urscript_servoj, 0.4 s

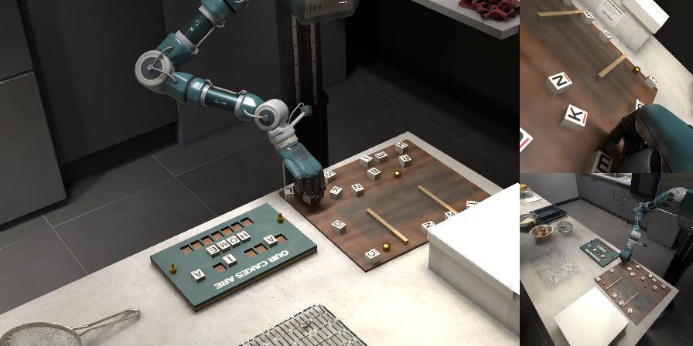R joints 4 57 -43 121 22 -48 34, 392 -156 31, 1 1 -100, 91 42 1, 25, tips 15 19 124, 15 74 125, 7 43 74, -10 40 66, -21 39 60. Torso joints 889. Base. Camera 1990 -693 1268, -80 21 -57, 30 95 -7
servoj([0.0650, 0.9883, -0.7465, 2.1141, 0.3758, -0.8295, 0.5873])
rq_move(189)
set_thumb([0.015, 0.019, 0.124])
set_index([0.015, 0.074, 0.125])
set_middle([0.007, 0.043, 0.074])
set_ring([-0.010, 0.040, 0.066])
set_little([-0.021, 0.039, 0.060])
set_torso([0.889])
set_base([0.000, 0.000, 0.0000])

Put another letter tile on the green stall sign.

servoj([0.0622, 0.9887, -0.7462, 2.1108, 0.3738, -0.8243, 0.5874])
rq_move(210)
set_thumb([0.015, 0.024, 0.124])
set_index([0.015, 0.069, 0.125])
set_middle([0.007, 0.044, 0.073])
set_little([-0.021, 0.039, 0.059])
set_base([0.000, 0.000, 0.0002])
